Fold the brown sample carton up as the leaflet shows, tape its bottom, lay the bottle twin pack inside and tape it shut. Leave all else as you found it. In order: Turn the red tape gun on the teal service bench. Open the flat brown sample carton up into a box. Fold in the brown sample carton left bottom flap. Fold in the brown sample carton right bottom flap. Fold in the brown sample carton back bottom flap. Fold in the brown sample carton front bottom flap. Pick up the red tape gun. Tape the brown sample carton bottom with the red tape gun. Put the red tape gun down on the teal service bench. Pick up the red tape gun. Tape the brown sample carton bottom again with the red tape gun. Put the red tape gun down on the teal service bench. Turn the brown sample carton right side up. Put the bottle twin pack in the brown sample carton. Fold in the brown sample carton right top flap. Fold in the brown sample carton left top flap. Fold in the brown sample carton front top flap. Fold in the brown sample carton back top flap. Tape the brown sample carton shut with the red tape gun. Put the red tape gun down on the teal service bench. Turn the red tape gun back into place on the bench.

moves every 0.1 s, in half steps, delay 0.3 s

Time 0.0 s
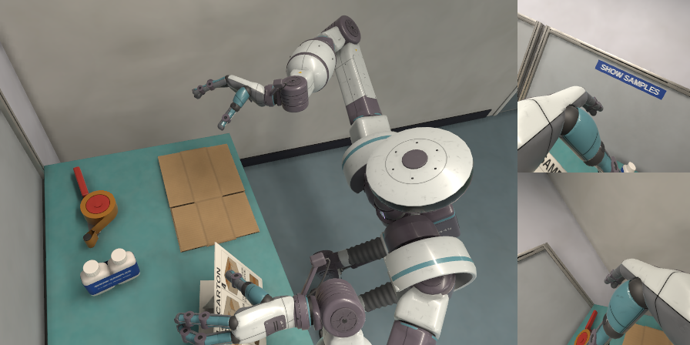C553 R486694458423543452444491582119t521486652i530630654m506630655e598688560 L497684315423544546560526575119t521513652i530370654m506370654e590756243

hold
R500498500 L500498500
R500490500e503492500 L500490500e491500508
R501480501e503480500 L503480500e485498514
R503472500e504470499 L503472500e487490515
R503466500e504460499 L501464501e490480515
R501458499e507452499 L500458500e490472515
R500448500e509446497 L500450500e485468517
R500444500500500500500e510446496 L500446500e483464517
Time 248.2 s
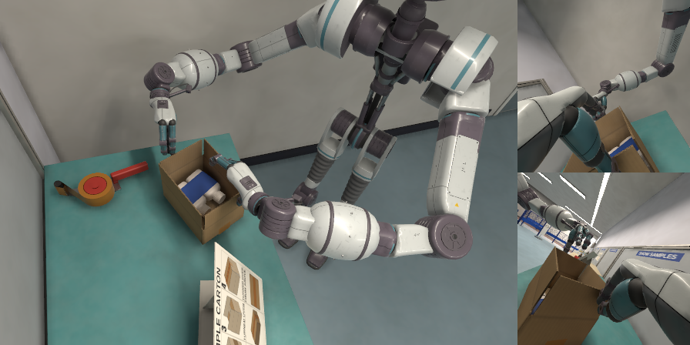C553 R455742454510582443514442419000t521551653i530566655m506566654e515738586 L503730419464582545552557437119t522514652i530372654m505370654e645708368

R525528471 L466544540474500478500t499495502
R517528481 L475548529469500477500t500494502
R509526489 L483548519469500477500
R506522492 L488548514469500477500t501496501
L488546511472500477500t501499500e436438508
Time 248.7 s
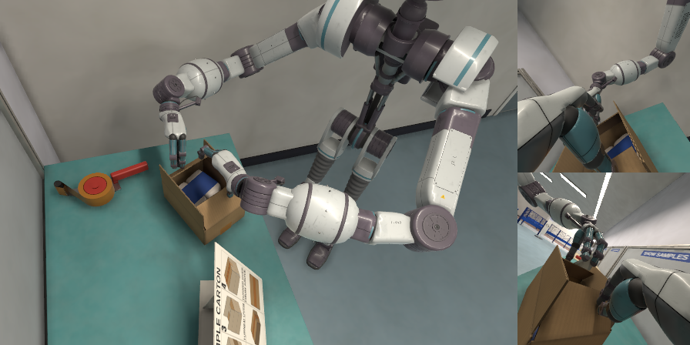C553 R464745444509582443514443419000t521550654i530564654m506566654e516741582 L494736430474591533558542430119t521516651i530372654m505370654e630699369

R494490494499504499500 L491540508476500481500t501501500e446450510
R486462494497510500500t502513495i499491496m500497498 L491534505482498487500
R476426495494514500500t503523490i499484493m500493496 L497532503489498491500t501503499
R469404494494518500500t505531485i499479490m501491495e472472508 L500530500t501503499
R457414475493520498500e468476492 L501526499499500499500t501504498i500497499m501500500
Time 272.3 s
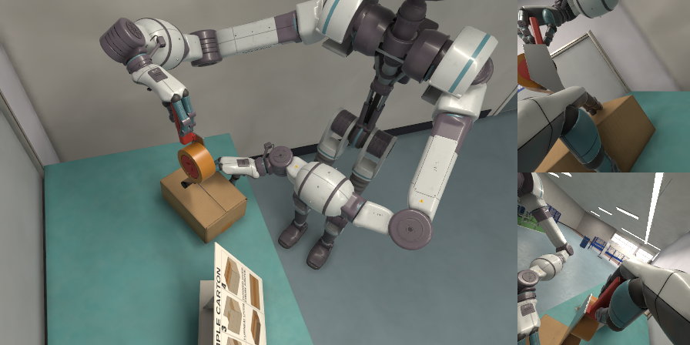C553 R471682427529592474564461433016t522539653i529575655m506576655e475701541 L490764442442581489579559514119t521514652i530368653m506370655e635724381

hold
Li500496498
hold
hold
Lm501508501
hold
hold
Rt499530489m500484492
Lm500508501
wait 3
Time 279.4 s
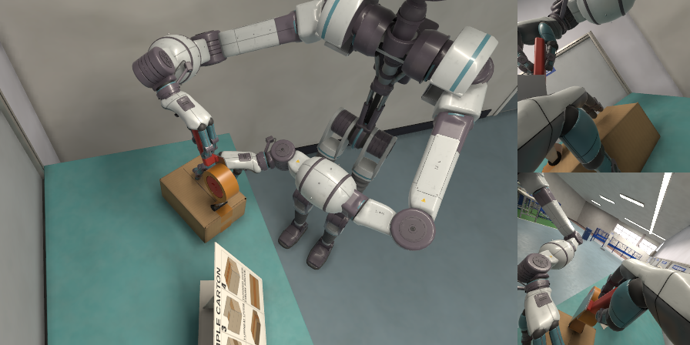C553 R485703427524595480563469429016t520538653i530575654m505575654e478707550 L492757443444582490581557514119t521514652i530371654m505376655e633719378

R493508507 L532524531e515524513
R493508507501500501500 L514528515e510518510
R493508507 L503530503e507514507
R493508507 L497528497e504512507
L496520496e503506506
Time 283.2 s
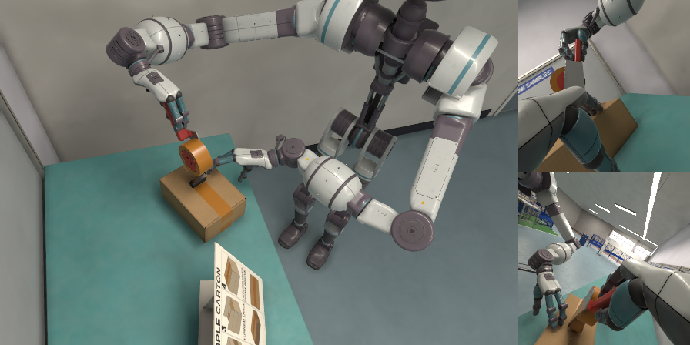C553 R462705452530592475561461430016t521539654i531575654m506576654e480702569 L501764452442581490579559514119t521514652i530370654m506370654e639727382

R445510555503500500500
R455510546
R465508533503500500500
R475508523493500493500
R481510518483500483500 Lm499504502
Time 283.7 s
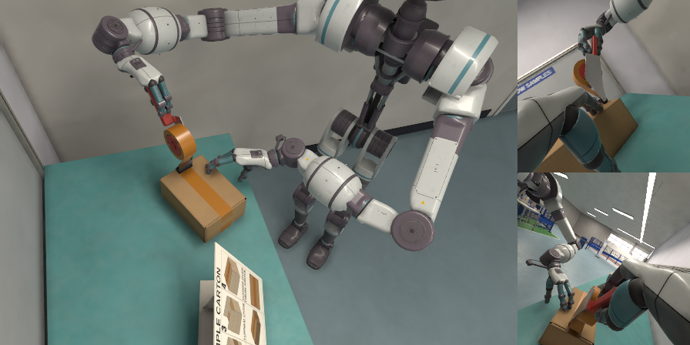C553 R448705467532591472560458431016t522539653i531575654m506576654e481699576 L501764452442581490579559514119t521514652i530370654m506370654e639727382

R483504517475500477500t503530489i498479492
R483504517474500475500e513534490 Li500502500
R481510518474500475500e513536488
R475516523472500474500e512538483
R470526529475498474500
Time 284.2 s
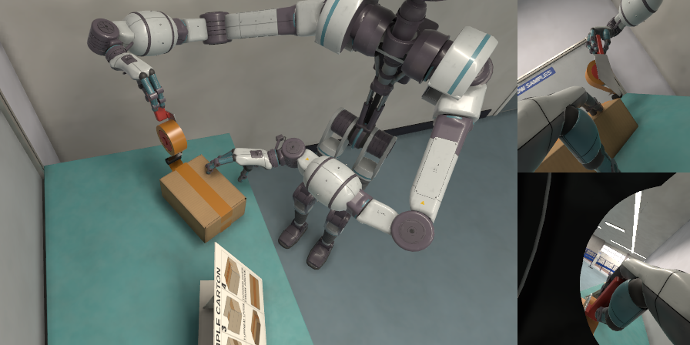C553 R443706472542582461553443438016t522541653i530577655m506576655e483702577 L501764452442581489579559514119t521514652i530371654m506370655e639727382

R462532536475498474500 Li500500499m500503500
R464538534477500478500
R468546530478500480500 Li500499499
R471550528482498481500 Li500498498
R477550522483498483500 Li500497498m500502500
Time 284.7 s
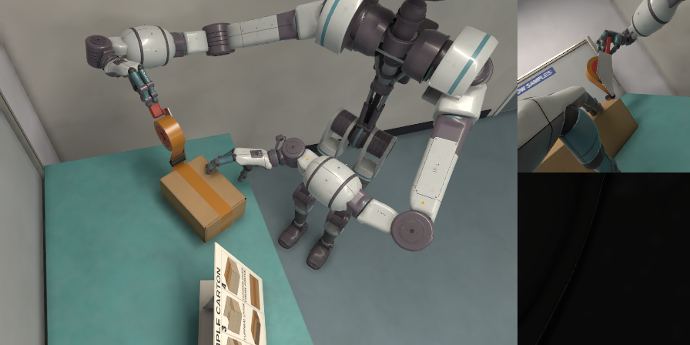C553 R437711479558560445539420454016t522541653i530577655m505576655e486712572 L501764452442580489579559514119t521514652i530372654m506371655e639727382

R491540505486500485500 Li500497498m500502501
R504530493490500490500 Li500496498
R507528490e506512492 Li500496498
R504528493 Li500496498
R503520494 Li500496498
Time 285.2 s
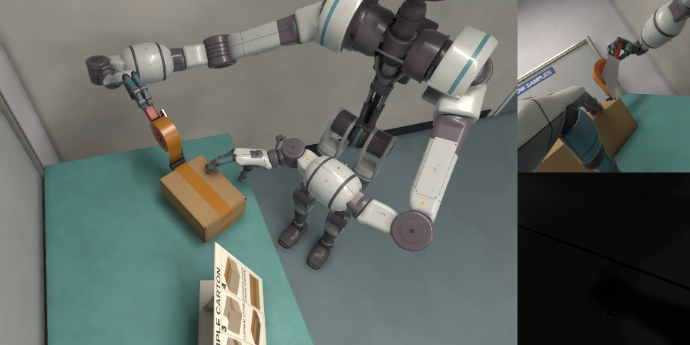C553 R432721484565543437527410466016t522541653i530577655m505576655e488719564 L501764452442581489579559514119t521514652i530371654m506369654e639727382

Li501495498
R501500499
Li501495497m500504500
hold
Lm500505501
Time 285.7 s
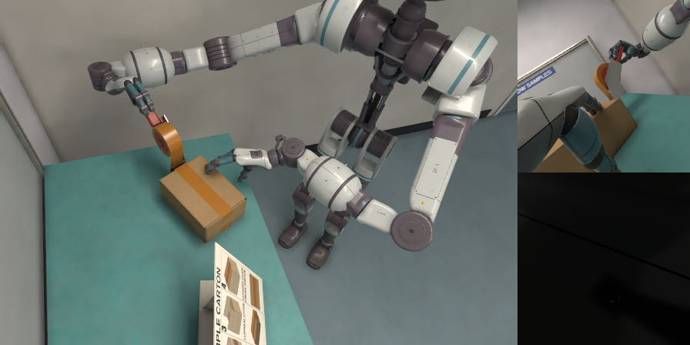C553 R433726483565544438527410466016t522540653i530577655m505576655e488720563 L501764452442581489579559514119t521514652i530369653m506369654e639728382

Rt502530489m501485493
hold
Lm500506502
Li500495497
hold
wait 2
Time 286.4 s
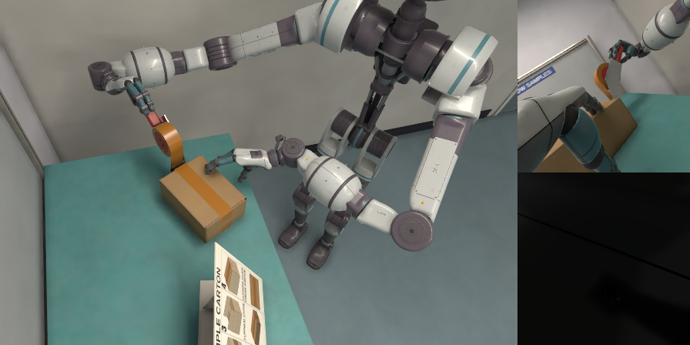C553 R433726483565544438527410466016t521540653i530577655m505576655e488720563 L501764452442581489579559514119t521514652i530368653m506369654e639727382

Lm500507502
hold
hold
Li501495497
hold
hold
Lm500508501
hold
Rt503529489m501484492
Lm500508502
hold
Li500495497
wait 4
Lm500509502
hold
hold
Li500497499
Li500501500
Li500502501
Li500503501m501509502
hold
Li500502501
Li500502501
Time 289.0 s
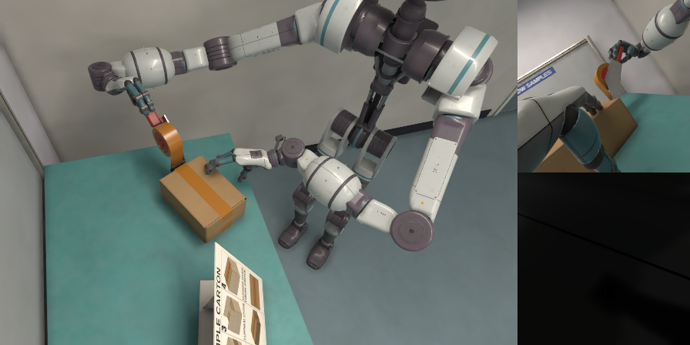C553 R433726483565544438527410466016t521540653i530576655m505576655e488720563 L501764452442581489579559514119t521514652i530368653m506369654e639727382

Li500503501m500509502
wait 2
R480490516504500504500
R464476532511500512500 Li499501500
R471440519518500519500
R495414489522498520500e478442532 Lm500508501
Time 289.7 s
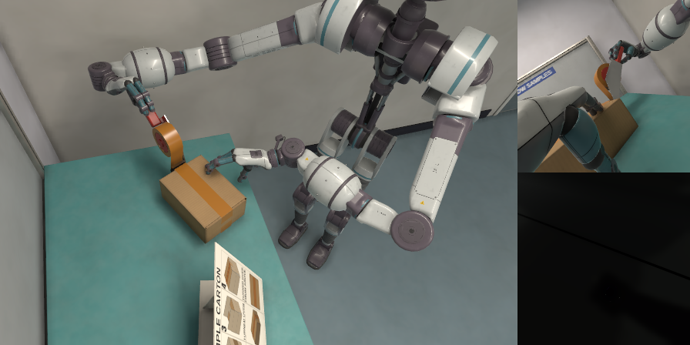C553 R433726483565544438527410466016t521540653i530576655m505576655e488720563 L501764452442581489579559514119t521514652i530371654m506370655e639727382

R505396468523498525500 Lm500507501
R501406458523498527500t502529490i500478492m501484492 L501506499
R486440444523496533500e468456461 L501476499e488480487
R471470431519492537500 L500440497i500499500m501506501e481462477
R460496423517490541500 L500416492m501501500e482450470
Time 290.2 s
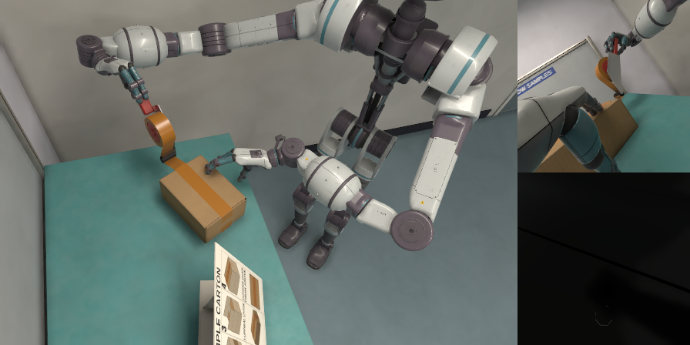C553 R429711484556564448542424451016t522540653i530576655m505576655e482707568 L501764452442580489579559514119t521514652i529372654m506371655e639727383

R454508420517490544500 L505416485m500495499e489448469
R454520417520488547500 L516424471i501497499m500494499e507446463
R451522411520486550500e476446405 L528432451502502496500m499495499
R451524411520486550500i498481492e482446412 L534436434
R454530417519488549500 L537440426502502496500
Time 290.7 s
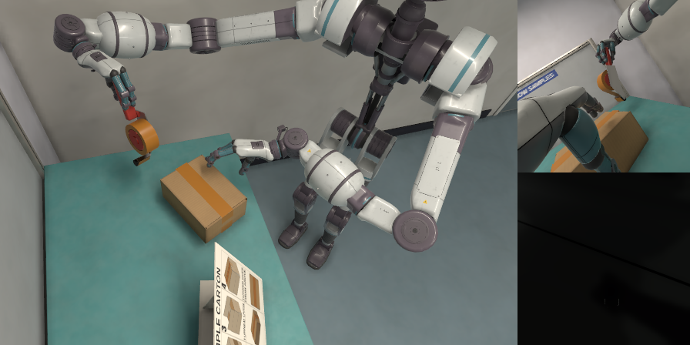C553 R420706468533588466568453444016t521539653i532575655m505576655e473695551 L501750450443582490580558515119t521514652i529372654m506375655e636719377

R466544438512490541500 L539442427502502496500
R482558470503494530500 L539440427502502496500e563426456
R496570498490498521500 L537442429500500494500e563420459
R504566516474500519500 L537440429500502494500e566420465
R507556519463502522500t504532488e521558615 L536442430e569424471
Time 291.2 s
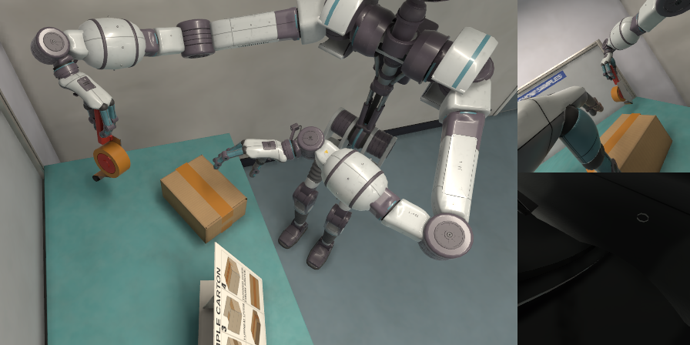C553 R407715448498599484586494449016t521539653i531574654m505575655e469684529 L510733434446583491582555514119t521514652i530372654m505370654e648703365

R507550513454502524500e527554621 L537444432502502496500
R505550509456500523500e531550605 L536444430
R505562511468500516500 L536442427502500496500
R509578516481500509500 L531454437502500496500
R512584522 L518472464
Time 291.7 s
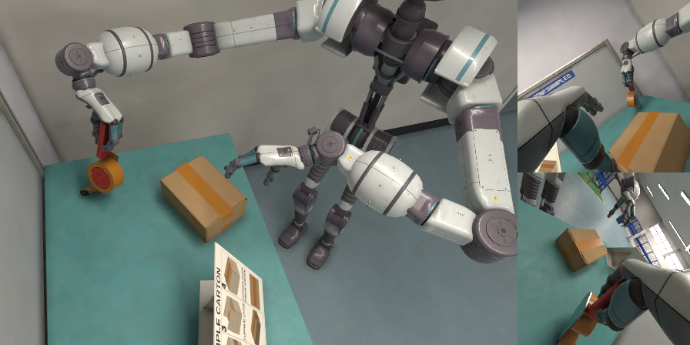C553 R406730448478591464586500449016t521538653i531574654m505575655e473696548 L519718416449585492584552513119t521514652i530372654m505370654e665683357

R516590529
R516590534 L497502500
R516580534
R515570527e515518524
R515564519e512516513
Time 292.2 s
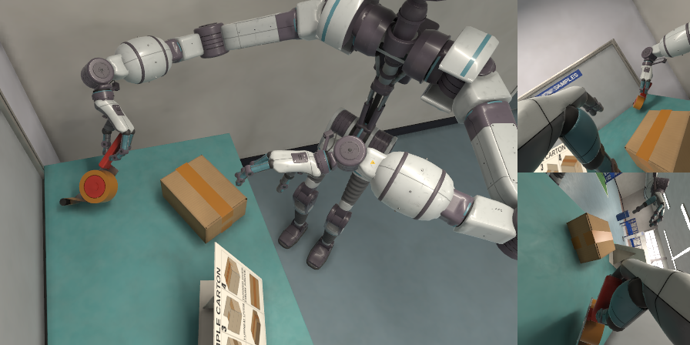C553 R408748452470582450586501450016t520539653i531574654m505575654e480707562 L526709404450586493585550513119t521514652i530372654m505370654e676672354

R511560514t507531489e511516506
R510558513
R508562514
R505556511t504520495i499488496m501491497
R504530507503500497500t499504499i500497499m500499500
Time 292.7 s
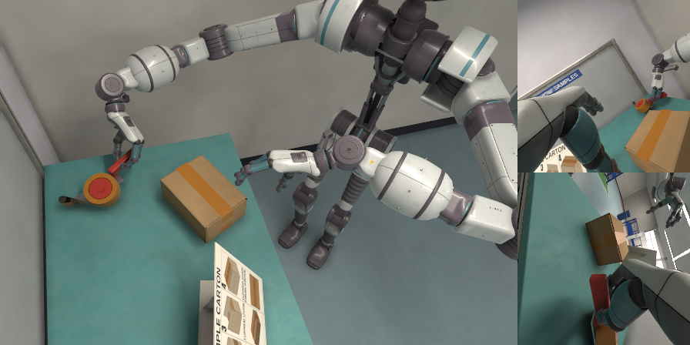C553 R412765458470581449586501450016t519538653i531575654m505575654e485712568 L525708404450586492585550513119t521514652i530372654m505370654e676672354

Rt498500499i501500500m500503501
R503504500i501500500m500503501
Rt499501500i500501500m500503501
Rt500501500
Rt500498500i500504500m500505500
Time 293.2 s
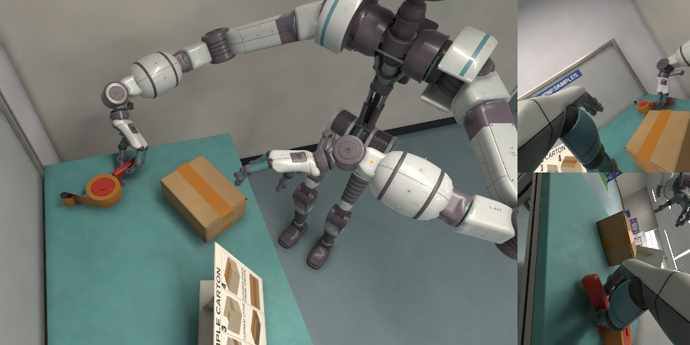C553 R413775461471582450586500450019t520536654i531576655m506574653e487715569 L525708404450586492585550513119t521514652i530372654m505370654e676672354

Rt501495499i499508499m500508500
Rt502491499i499510499m500511500
Rt502493500i499508500
Rt501497500
hold
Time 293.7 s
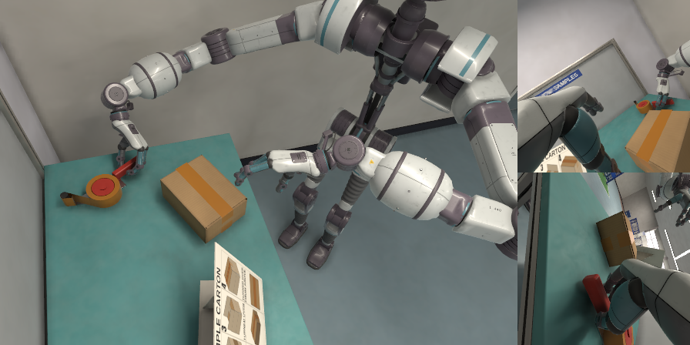C553 R413776460471582450586500450031t520531653i530583654m506583654e487715568 L525709404450586492585550513119t521514652i530372654m505370654e676672354

hold
hold
hold
hold
R500498503
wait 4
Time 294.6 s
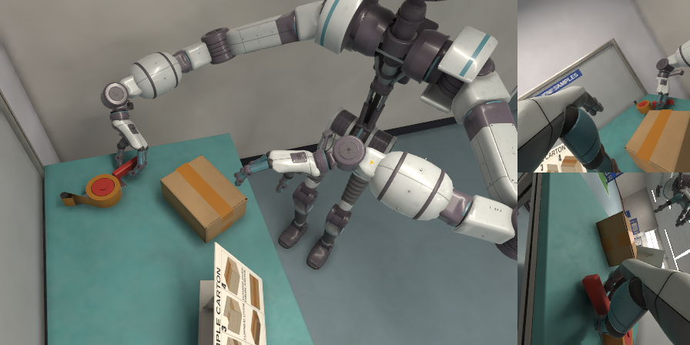C553 R413776461471582451586500450042t521527653i530589655m506589654e487715568 L525709404450586493585550513119t521514652i530372654m505370654e676672354

R504456507500502500500
R507414510502508496500t500499500i500502500m500502500
R503392503503526486500t500496500i500504500m500505500e488450542
R500402492505546473500i500504500 L501500501
R495410480507560466500
R491418473507566463500
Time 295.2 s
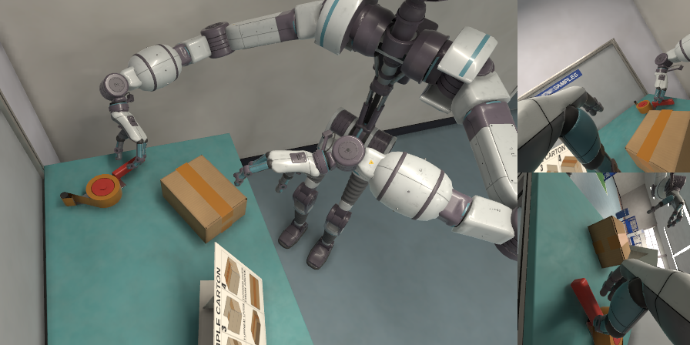C553 R414764462471583452584499446044t521526653i530590655m505590654e486712573 L525708404450586493585550513119t521514652i530372654m505370654e676672354

R489438471505568465500
R489458474502570468500
R492474477499570470500
R493486479498570472500
R493490481496568476500
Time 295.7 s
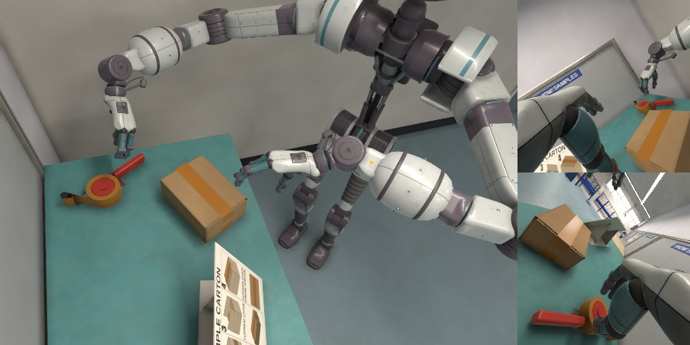C553 R412745457476594474539485409050t521523653i530593655m505594654e483701578 L525709404450587493586550513119t521514652i530372654m505370654e676672354

R498496483496566479500e501494510
R498496486498566480500e514536498
R499498490496570482500e527582477
R497500494496574484500e530584474
R497502500496578487500
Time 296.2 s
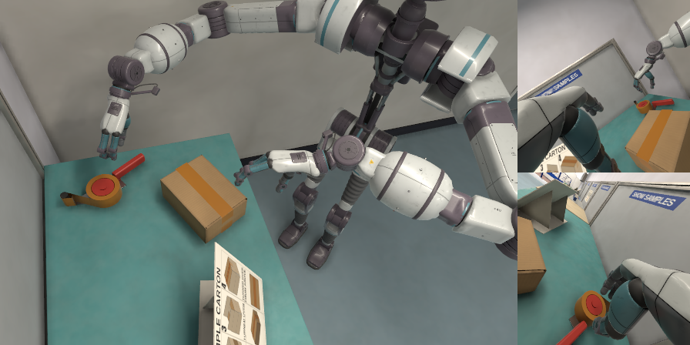C553 R411742453486598485476482405050t521523653i530593655m506594654e482696582 L525709404450586492585550513119t521514652i530372654m505370654e676672354

R500504506496578490500
R503506509495578491500
R507508513492578491500
R507510516490580493500
R507512521489580494500
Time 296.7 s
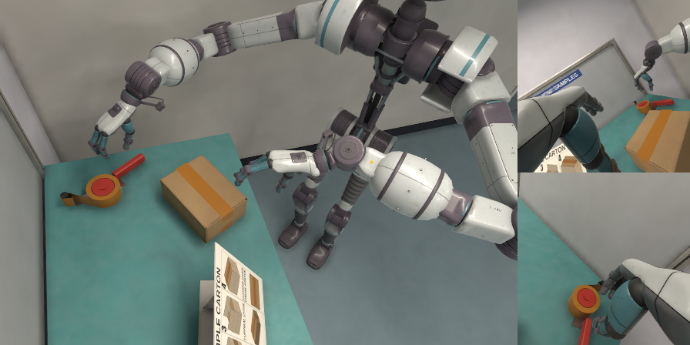C553 R411742452491599488420486441050t521523653i530593655m506594654e488713576 L525709404450586492585550513119t521514652i530372654m505370654e676672354

R508514523489578494500
R509514527487578493500
R512516527485576493500
R513518531483576494500
R513518531480576494500
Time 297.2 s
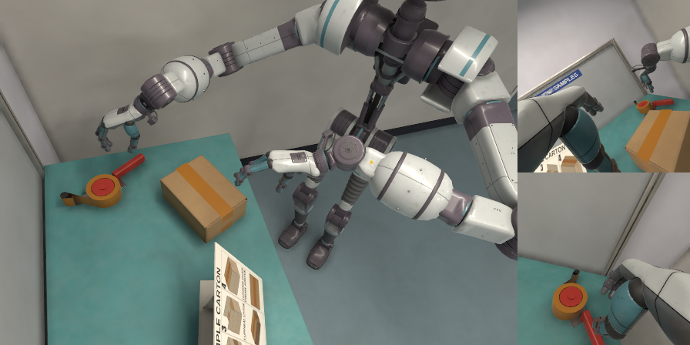C553 R413744457488598482401490508050t521523653i530593655m506594654e494728565 L525709404450587492586550513119t521514652i530372654m505370654e676672354

R511514526486560494500e522532451
R505510511494532497500
hold
R501504501
hold
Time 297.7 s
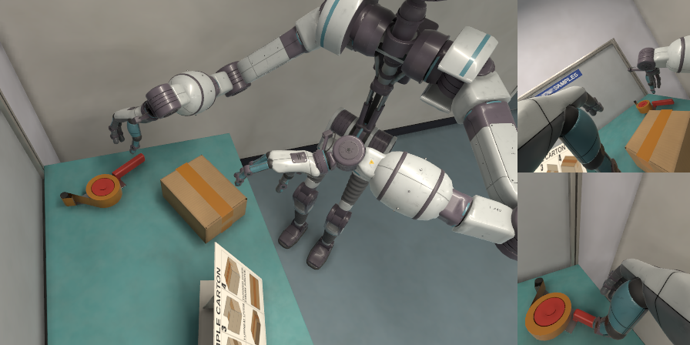C553 R415747464480595475422501563050t521523653i530593655m506594654e502740551 L525709404450586492585550513119t521514652i530372654m505370654e676672354

hold
hold
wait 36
R490538493499500501500t500502500i500498500m500498500
R483574485497498503500t501505500m500499500
R482592481497498503500t501515498i500491498m500496499e523522501
